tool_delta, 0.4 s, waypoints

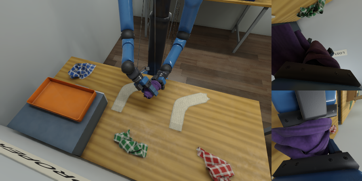R 74 710 424, 64 65 -42, 56 -76 -32, 58. L 61 699 426, -53 -3 -85, 72 -54 -43, 6. Base. Camera 885, -3 84 54, 100 4 0

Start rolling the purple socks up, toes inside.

R500501500500500501499 L500499500500500500515 B499501500
